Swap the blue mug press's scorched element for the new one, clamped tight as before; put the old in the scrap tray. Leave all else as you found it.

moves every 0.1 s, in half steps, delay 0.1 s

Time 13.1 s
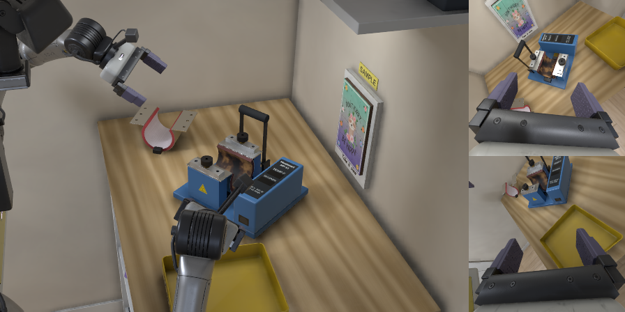C534 R493694479508555583588535468094e469728388 L457676580581557488460541418094e355684624

hold
R500496500 L500496500
R500486500e500486500 L500486500e500486500
R500472500e499470498 L500472500e500474500
R500460500e500460500 L500460500e500460500
R500452500e504454502 L500450500e498444501
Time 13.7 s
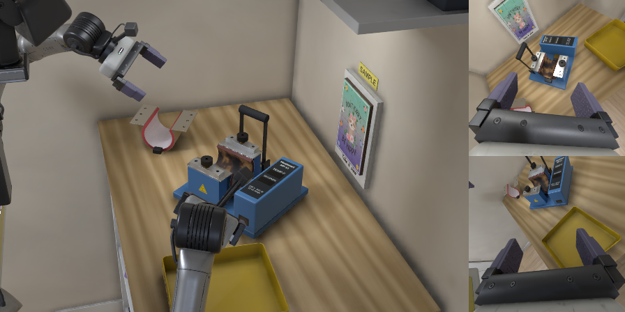C534 R492690479508555583588535468094e469724388 L457673580582557488460541418094e355680624

R500450500e504454502 L500450500e498444501
R500454500e503456501 L500454500e498450501
R500460500e500460500 L500462500e500462500
R500460500e500460500 L500460500e500460500
R500460500e500460500 L500460500e500460500
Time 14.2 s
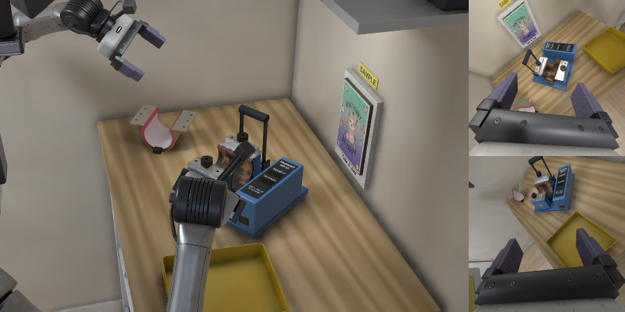C534 R493677479509555583588535468094e470712388 L457660580581557488460541418094e355667624

R500462500e500462500 L501460502e500462500
R500464500e500464500 L500464500e500464500
R500466500e498464501 L500466500e500466500
R500462500e498462501 L500464500e500464500
R500462500e497460499 L500462500e502464499
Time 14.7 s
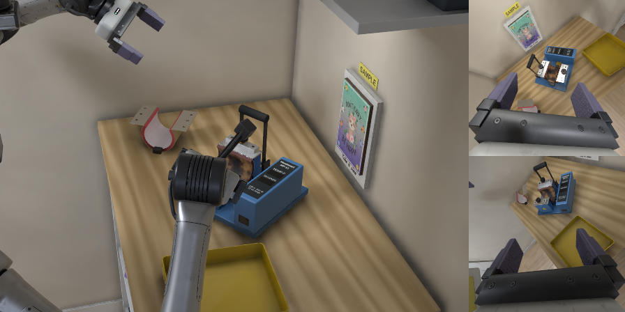C534 R493666479508555583588535468094e470702389 L457648580582557488460541418094e355656624

R500468500e493464497 L500468500e504476500
R500484500e493478497 L500484500e504490500
R500496500 Le502496499
hold
hold
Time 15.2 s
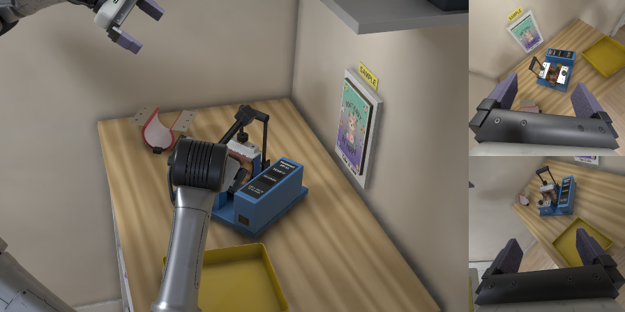C534 R493660479508555583588535468094e469695388 L457643580581557488460541418094e355651624

hold
L500498500
R502504506 L502508499501500502460
R507516522494502499500 L506528498504500502460
R512530537490504499500 L512552500507498503460
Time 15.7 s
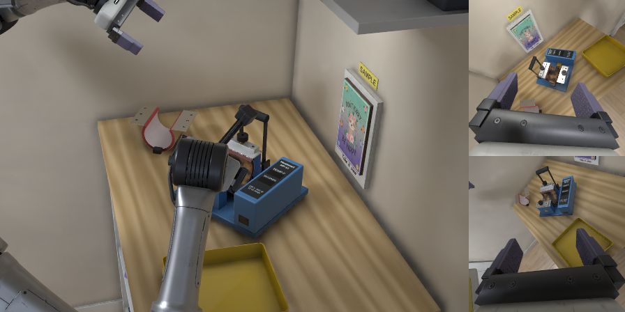C534 R493661480509555583588535468094e469695388 L457645580581557489460541418094e355650624

R519542552487506499500 L516572499510496505500
R523552561485506498500 L519584500512496507461e508508502
R526560574482508497500 L527598504513496509500e536578496
R531568582479508497500 L539610501515496509500
R532574587479510497500 L550612504519496511500
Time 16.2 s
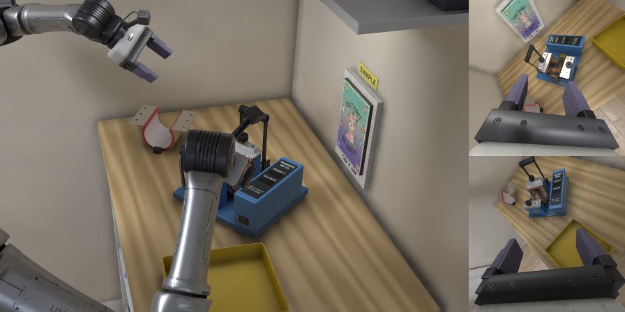C534 R499675497514566573586528458094e472695401 L463668581578563497459547421057e359656623

R531574589478510495500 L561606511522496512500
R531574589478510495500 L577592517523494514500e585578469
R534572590478510495500 L592578525524494515500
R534574590479510497500 L603558531524494515500
R533572588479510497500 L609540533523494514500
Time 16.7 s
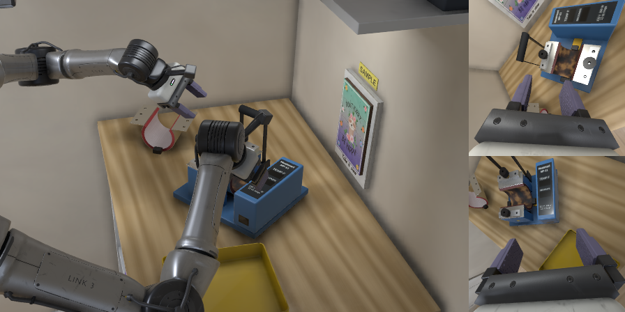C534 R507696522523579556583514446094e474694423 L484694585568571515456557431050e380682616

R531572585480510494500 L611522536522494512500
R529566583481510493500 L607508538521494510500
R523552566485508495500 L586500531515496509500
R516534544489506498500 L559494522510496505500
R508520521 L530496514507498503500
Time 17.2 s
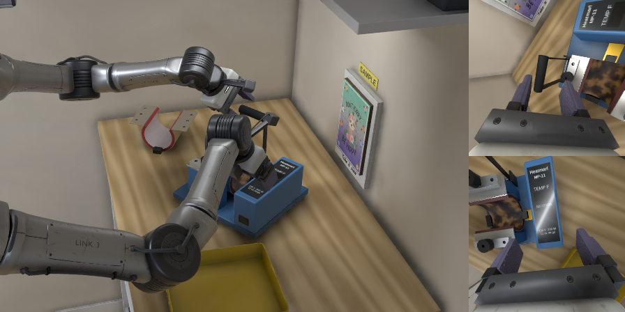C534 R515713543530587540578501438094e472689448 L511698594559574531452563440050e408686605

R503506508
L499498503
hold
hold
hold
R501514497 L507512507
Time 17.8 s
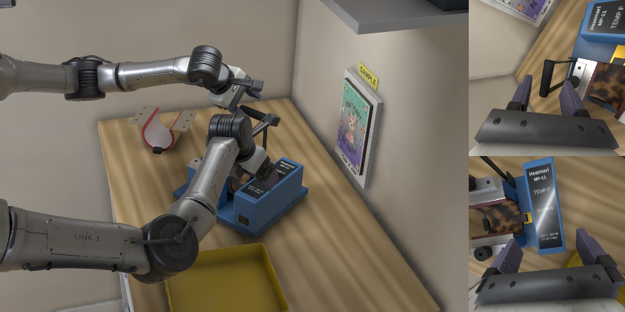C534 R515715545531587538578500437094e471687452 L514698595559574533452564441050e411685603

R501530497498500501500 L514526517
R501544497 L520540523
R502552499 L523546528
R501556497 L521542525
R499552498 L516530518499498498500
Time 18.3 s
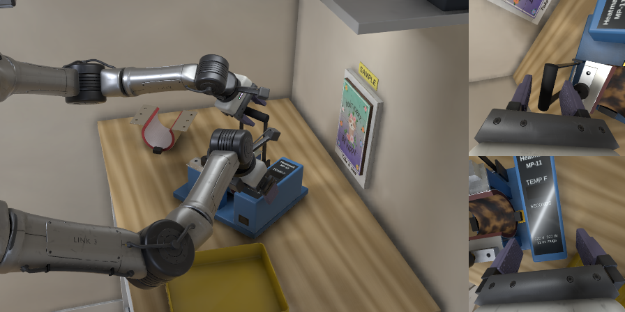C534 R516725544530588538578500437094e469690452 L518707601558574533452564441050e412687602

R500542500 L508516509
R500532500500500500460 L502506503500500500460
R500518500500500500460 L500500500500500500460
R500506500500500500460 L500498500500500500460
R500500500500500500460
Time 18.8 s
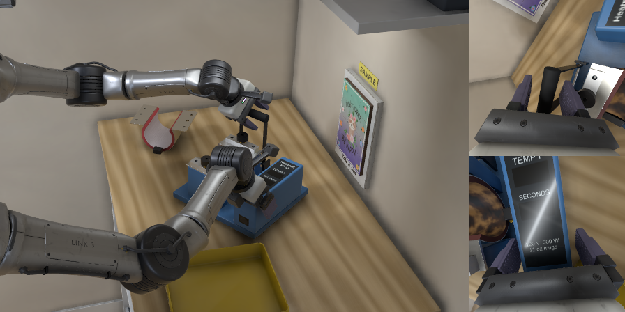C534 R516734544530588538578500437092e467693453 L520710602559574533452564440050e413688601

R500498500500500500460 L500500500500500500460
R500498500500500500460 L500500500500500500466
R500500500500500500460
R502500499500500500490
R502500499500500500490 L502500503
R502500499500500500490 L512500516
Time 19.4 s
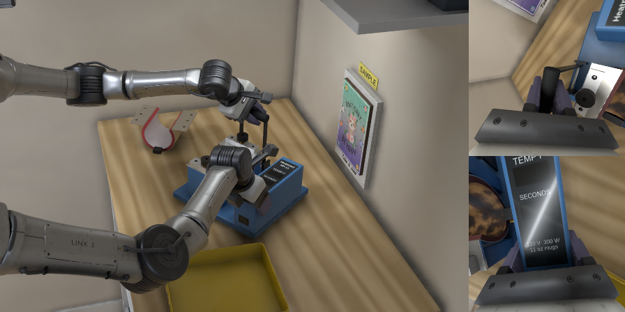C534 R515734544530588538578500437065e467693453 L520710602559574533452564440022e413688601

L525504532
L541510550
L547516558
L547524558
L544530555
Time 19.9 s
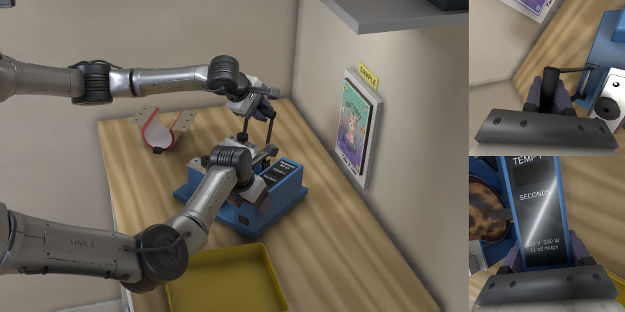C534 R515734544530588538578500437065e467693453 L526711609559575531451563440022e418685599

L538532549
L530530540
L519520526
hold
L506506510
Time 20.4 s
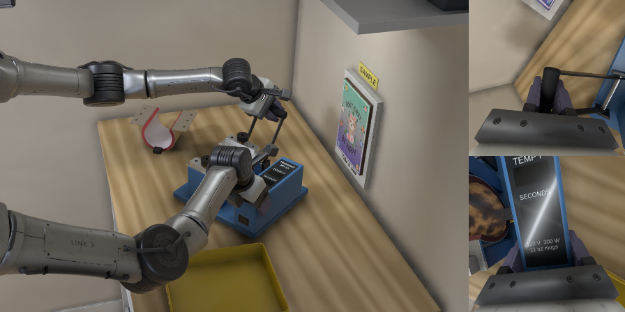C534 R515734544530588538578500437065e467693453 L533717619559574531451564440022e425683594

hold
hold
L503502505503498501529
R502500499500500500529 L499498503
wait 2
L500500500502498499500
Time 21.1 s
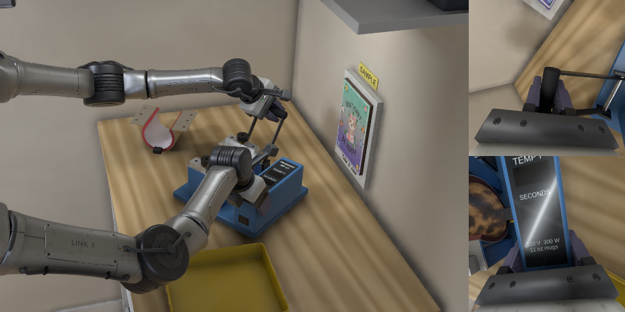C534 R515734544530588538578500437065e467693453 L533717619559574532452564440027e425683594

hold
hold
hold
hold
hold
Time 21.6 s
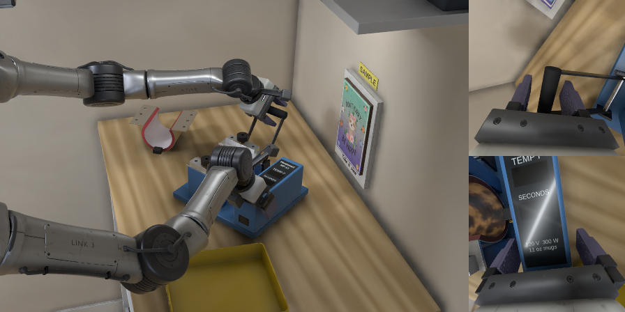C534 R516734544530588538578500437094e467693453 L533717619559574533453565440050e425684594

hold
R500480500 L494486490
R502456499 L485470481501502502500
R508432490500496500500 L479454478504506507500
R518420476498492501500 L478448476507514515496
R540426451498484501500 L476468470515536531500
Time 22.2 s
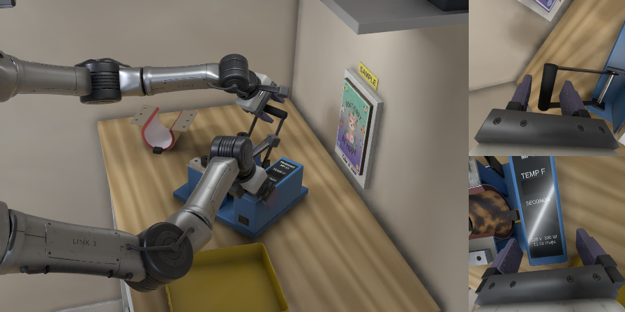C534 R516725543530588538579500438094e469690451 L530711616558575533450564442050e422683597

R558442427500476500500 L471494466522556545500
R564456414500472500500 L469504463522564550500e509476504
R567458412500472500500 L467506464520568549500e513478501
R567458415501472502500 L470504464514572548500e514474500
R567458415500472500500 L468502468510574546500e513478499
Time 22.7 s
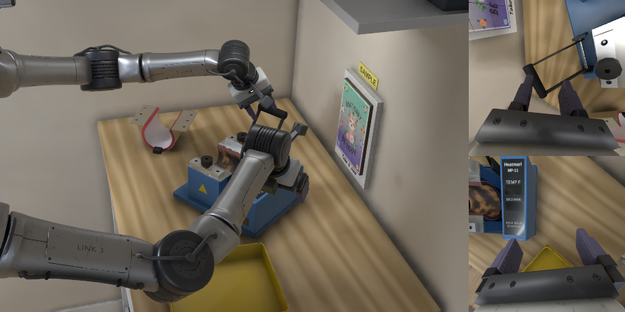C534 R531709524521588543590500456094e479682436 L522708606540589522411543488046e423676600

R565460416500474500500 L468502466505574542500
R559462422500476500500 L467504464503576541500
R546470442500480500500 L468502466498578537500
R530482462500486500500 L470502467493574533500
R513494482 L474500474493560526500
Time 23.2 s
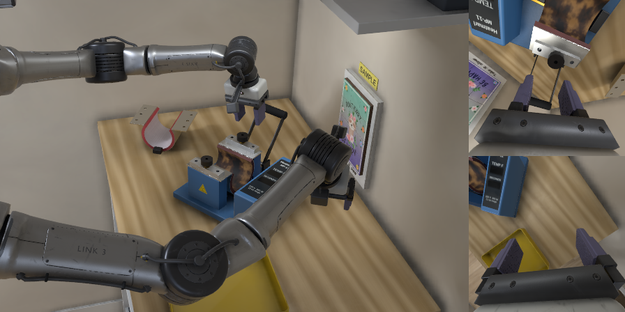C534 R548698503510588547598500479094e484672427 L514708596513599507417507556046e427670600

L483502480495544518500
L492500491496522509500
L499500498498506504500
R500500500 L500500500
hold
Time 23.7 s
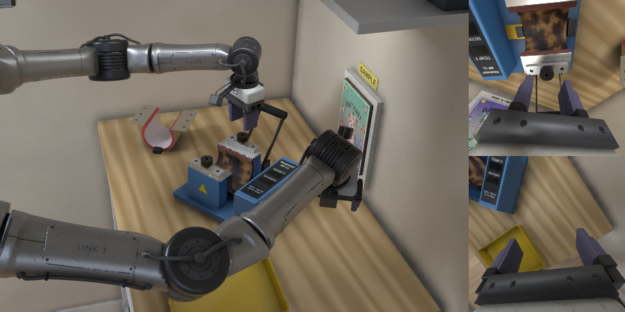C534 R550698501509588547598500482094e485671426 L510708592500600500441500581046e429669598

L498502501
L498512501
L500524500
L500536500
L500542500
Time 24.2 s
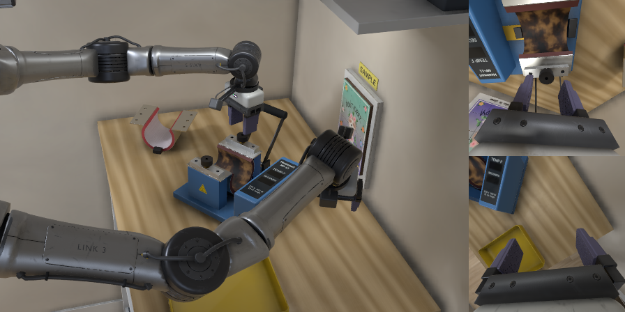C534 R550698501509588547598500481094e485671426 L510712592499600500441500580046e429670598

L500540500
L500530500502500499460
L500514500501500497460
L499504498499500498460
L500500500
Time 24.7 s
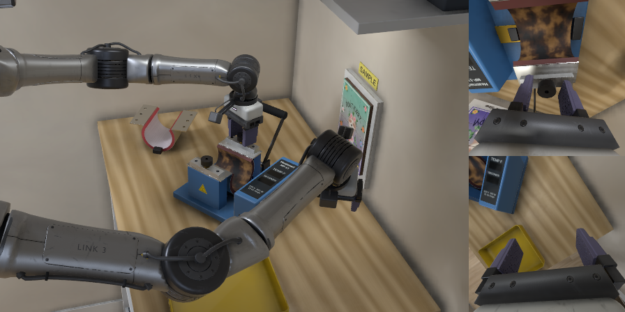C534 R550698501509588547598500481094e485671426 L510720592500600500441500581044e428673597

L500500500500500500461
hold
hold
hold
L500500500500492500500
L500500500500452500500
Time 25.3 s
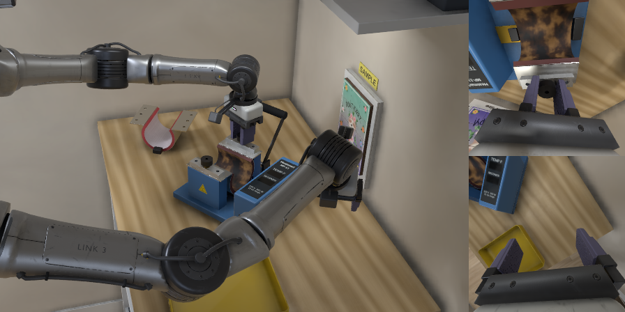C534 R550698501509588547598500481094e485671426 L510720592500600500441500581028e428673597

L500500500500408500500
L500498500500388500500e502516492
L500498500500386500500
L500498500500386500500
L500498500500386500500
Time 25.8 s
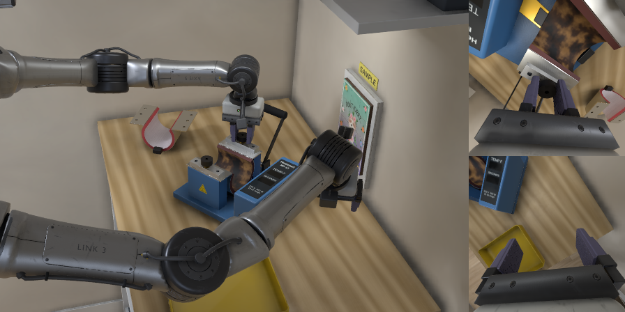C534 R550698501509588547598500481094e485671426 L510720592500600500401500514028e428676596

L500498500500386500500
L498498501500384500500e501518490
L498498501500386500500
L500498500500386500500
L500498500500386500500
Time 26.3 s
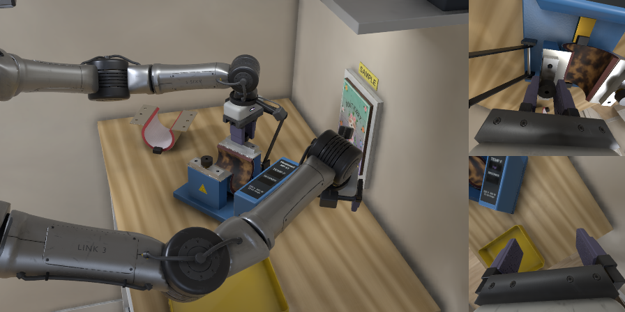C534 R550698501509588547598500481094e485671426 L510720592500600500442500419028e428680593

L500498500500386500500
L500498500500384500500e500520486
L500498500500384500500
L499498498500386500500
L499498498500386500500
